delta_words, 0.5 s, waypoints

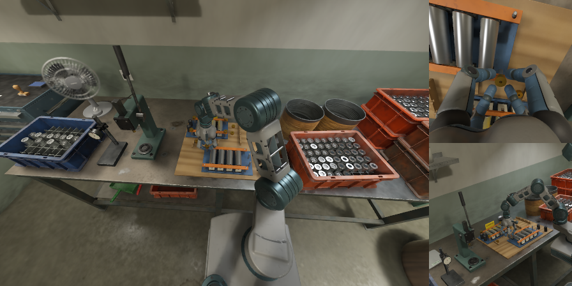R -43 641 516, 0 100 0, -78 -1 63, 33, tips 0 -26 158, 26 0 157, 0 26 158, -26 0 158. Base. Head 4 50. Camera 1543, 0 77 64, 100 0 0

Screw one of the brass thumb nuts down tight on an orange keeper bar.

R right 0 ccw 67t500500500i500500500m500500500r499500500 B500500500
